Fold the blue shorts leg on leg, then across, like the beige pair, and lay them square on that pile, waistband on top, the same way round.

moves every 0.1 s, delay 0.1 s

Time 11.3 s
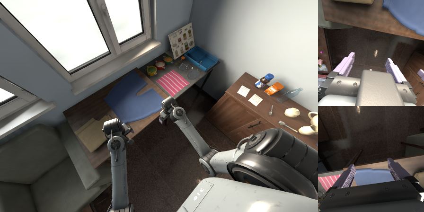C563 R513699326500600500426500433094e564653252 L446684287500600500574500567094e464647200 E458563

hold
B500496498
B499487492
B498474483
B496461475
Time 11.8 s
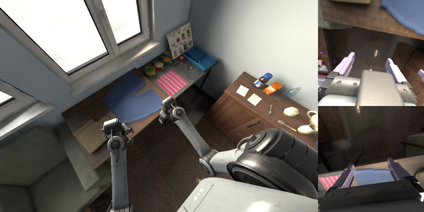C563 R513699326500600500426500433094e563653251 L446684287500600500574500567094e464647199 E458563

B495450469
B494444465
B494440462
B493439462
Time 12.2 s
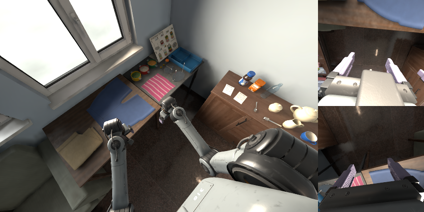C563 R513699327500600500426500433094e561653250 L446684287500600500574500567094e462647197 E458563

B493440463
B494445466
B495453470
B497463476
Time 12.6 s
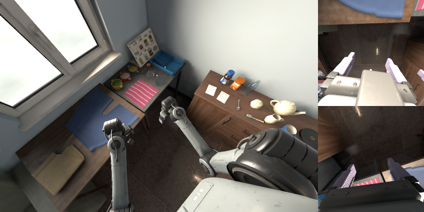C563 R514699327500600500426500433094e561653251 L447684287500600500574500567094e462647198 E458563

B498475484
B499489493
hold
hold
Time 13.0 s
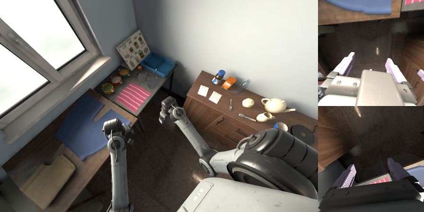C563 R514699327500600500426500433094e564653252 L447684287500600500574500567094e464647201 E458563

hold
hold
hold
hold
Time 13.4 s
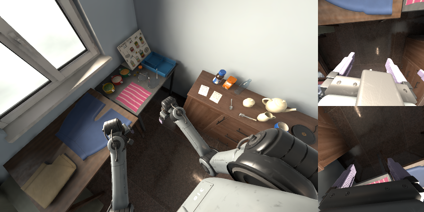C563 R513699326500600500426500433094e564653252 L446684287500600500574500567094e464647200 E458563

E504499
E521496
E550491
E583485
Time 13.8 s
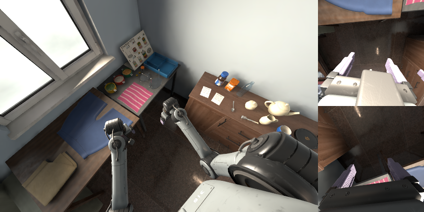C562 R518700326500600500423500436094e565653249 L449684290500600500577500564094e463647202 E461562

E613480
E632477
E639475
E633476
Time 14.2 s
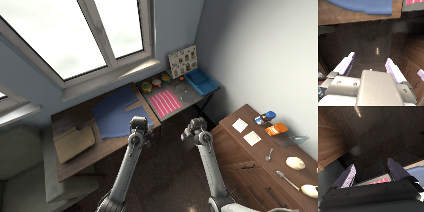C558 R559701305500600500402500480094e565655215 L481685305500600500598500520094e453648221 E488557

E613480
E582485
E547492
hold
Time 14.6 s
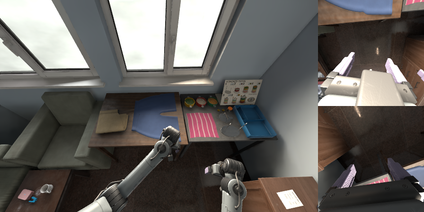C553 R586703269500600500403500526094e550657186 L517687304500600500597500474094e453650243 E515552

hold
hold
hold
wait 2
R498500505501497500500 L496500504501502500500
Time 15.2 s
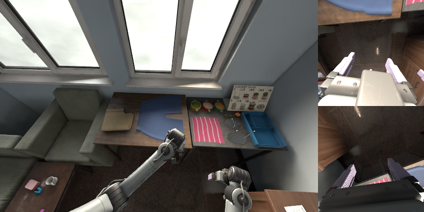C552 R588703265500600500405500531094e548657184 L520687303500600500595500469094e454650245 E518552

R496500510502494500500 L492500509502504500500
R494500513503493500500 L489500513503505500500
R494499514503492499496 L489500513503506500496
R494499514503491499500 L488500513503507500500
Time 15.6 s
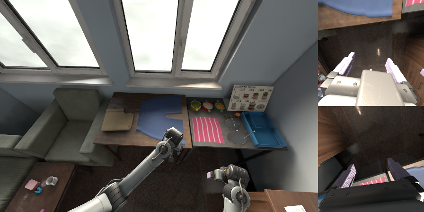C552 R586703268500600503403499524094e548657185 L517687307500600503594501465094e452650245 E518552

R494499515503490499495 L487499515503507500495
R492499517504489500500 L486499516504507500500
R492498518504489499495 L485499517504508501500
R492497518504489499500 L484499518504508501500
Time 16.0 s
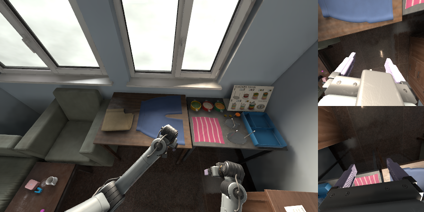C552 R583702275500600508400500509089e547657188 L512687313501600508589503455089e449651246 E518552

R492497519504488499500 L484498519504508501496
R491497521504488498500 L483498519503509501500
R491496521503487498496 L483497519503509501500
R492495521503487498500 L483497520504509501500
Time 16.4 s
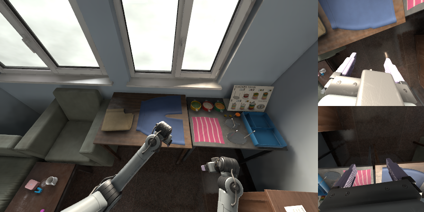C552 R579701284501599514400502491087e548656192 L504686321501599513582507444085e446651247 E518552

R490495522503487498500 L482497521504510501495
R490494522503486497500 L481497521503510502500
R490493523503486497496 L481497521502510502500
R490493523502486497500 L481496522502510502500
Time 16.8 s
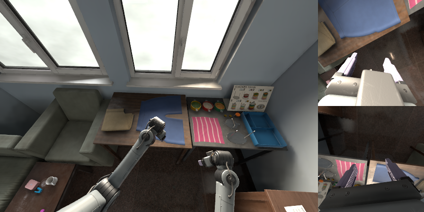C552 R575699293501598518405506470083e549655198 L496685330501598518573512433080e443651249 E518552

R490493522501485497500 L480496522502510502496
R490491522501485497500 L480496521501510502500
R489491523501486498495 L480495521501510502500
R490491523500486498500 L480495522501510502500
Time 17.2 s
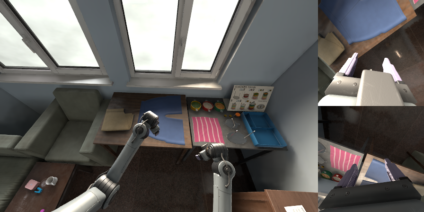C552 R571695303501598520414512450079e551654205 L487683340501598520561515423076e443650252 E518552

R490490523499486497500 L480495522500510502496
R489489522499486497500 L481494521499510502500
R489489522499485497496 L481494520498510502497
R490489522498486497500 L480494520498510502500
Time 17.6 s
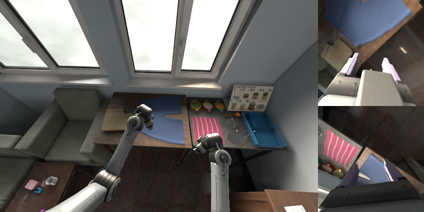C552 R566691313501598520427514433074e553650215 L479681349501598520548517414072e443647258 E518552

R491488522498486498500 L480493521498510502500
R490487521497486498500 L481493520498510502500
R490487520497486498496 L481493519498510502496
R491487519497487498500 L482493519497509502500
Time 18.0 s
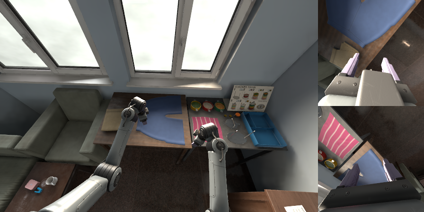C552 R561686323501599516445514418070e553644226 L470678358501599516533515407069e444643265 E518552

R491488519497487498500 L482493518497509502500
R491487519496488499500 L483493517497509502500
R491487517496488499496 L483493517496508501497
R492487517497488499500 L484493517496508501500
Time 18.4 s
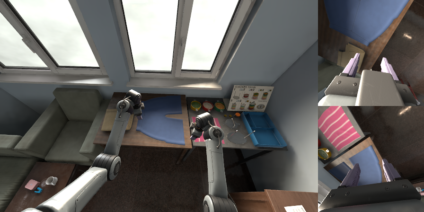C552 R557681331501599511462511408066e553637238 L462675366500599512519511403065e443637274 E518552

R492487516497489499500 L485493515497508501500
R492488515496490500500 L486494513497507501500
R493489514496490500500 L486494513497507501497
R494489514497491500500 L488494513497507500500
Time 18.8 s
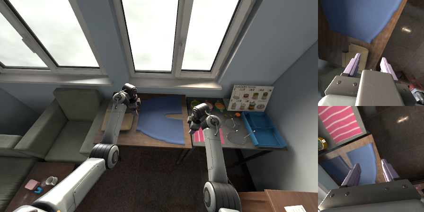C552 R554675338500600506479506402062e553627247 L455672373500600506507506400062e441629283 E518552

R494489512497492500496 L488494512497506500500
R494490511497492500500 L490494511497505500500
R495492510498493500500 L491495509498504501500
R498495506 L495497505499503500500
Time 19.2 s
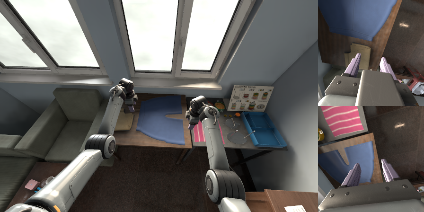C552 R551670344500600501492501400062e554616255 L450670378500600501498501400059e438620290 E518552

R500499501500499500500 L498500501
R500500499
hold
hold
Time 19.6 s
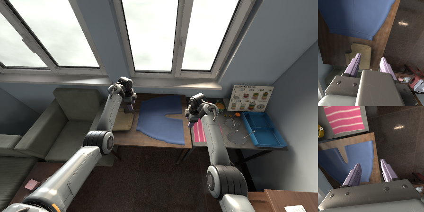C552 R550669345500600500495500400058e554613257 L449669379500600500495500400059e437618292 E518552

hold
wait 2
R500500501
hold
hold
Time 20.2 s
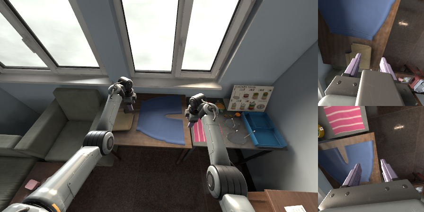C552 R550669345500600500495500400058e554613257 L449669379500600500495500400059e437618291 E518552

hold
R499501500
R499502500 L500502500
R500505500e500505500 L500505500e500505500
R500509500e500510500 L500509500e500510500
R500513500e500514500 L500513500e500514500
